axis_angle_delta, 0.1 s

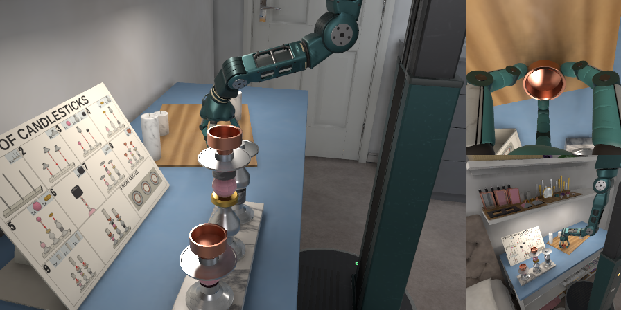R 399 54 798, 0 0 -100, -86 50 0, 53, tips 0 -34 152, 31 18 152, -30 17 152. Base. Camera 112 1040 1285, 21 -87 -45, -97 -24 1

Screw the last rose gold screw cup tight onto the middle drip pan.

position: -0.2 0.6 2.6; rotation: 0.00 0.00 1.00 2.0; gripper: 3.7; thumb: 0.0 1.2 -0.4; index: -1.6 -0.9 -0.6; middle: 1.5 -0.9 -0.6
base: 0.0 0.0 0.0
